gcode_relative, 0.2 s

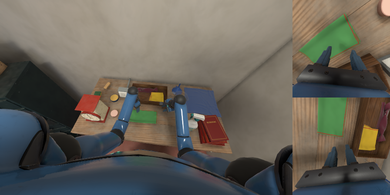R 499 -98 141, 19 31 -93, 90 33 29, 28. L 493 151 96, -9 -1 -100, 68 73 -7, 60. Base. Camera 101 8 879, 55 7 -83, 12 -99 0

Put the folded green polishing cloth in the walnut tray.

T1 G91 G1 X-3.9 Y-4.9 Z9.1 A-2.8 B-3.5 C2.8 S28.1
T2 G91 G1 X-5.0 Y-12.4 Z-3.7 A0.0 B-0.9 C7.7 S59.9
